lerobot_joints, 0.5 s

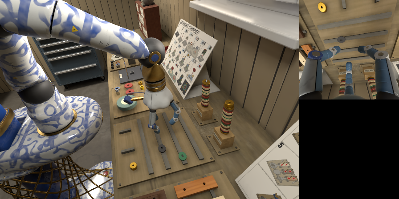R joints 66 35 55 107 -35 56 -47, 461 -182 102, 1 -1 -100, 63 78 0, 52, tips 0 -34 147, 29 17 147, -30 17 147. Torso joints 518. Base. Camera 393 -598 532, 8 79 -61, 97 -21 -14
{"j1.pos": 66.3, "j2.pos": 34.9, "j3.pos": 55.4, "j4.pos": 106.8, "j5.pos": -35.0, "j6.pos": 56.5, "j7.pos": -46.5, "grip.pos": 36, "thumb_x.pos": 0.0, "thumb_y.pos": -33.8, "thumb_z.pos": 147.0, "index_x.pos": 29.3, "index_y.pos": 17.1, "index_z.pos": 146.8, "middle_x.pos": -29.7, "middle_y.pos": 16.5, "middle_z.pos": 146.7, "t1.pos": 518.0, "forward.pos": 0.0, "left.pos": 0.0, "turn_left.pos": 0.0}

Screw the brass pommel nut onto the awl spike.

{"j1.pos": 86.1, "j2.pos": 37.6, "j3.pos": 60.8, "j4.pos": 120.7, "j5.pos": -45.0, "j6.pos": 48.4, "j7.pos": -77.8, "grip.pos": 37, "thumb_x.pos": 0.0, "thumb_y.pos": -33.6, "thumb_z.pos": 147.0, "index_x.pos": 29.4, "index_y.pos": 17.1, "index_z.pos": 146.7, "middle_x.pos": -29.2, "middle_y.pos": 16.9, "middle_z.pos": 146.9, "t1.pos": 518.1, "forward.pos": 0.1, "left.pos": 0.0, "turn_left.pos": 0.0}
